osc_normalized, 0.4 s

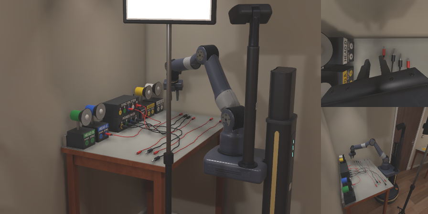R 562 -348 910, 10 -35 -93, -96 -29 0, 28. Base. Camera -654 2156 1563, 45 -86 -25, -89 -46 0

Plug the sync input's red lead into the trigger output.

[-0.085, -0.235, -0.291, -0.009, -0.015, -0.408, 0.49, 0.000, 0.000, 0.000]
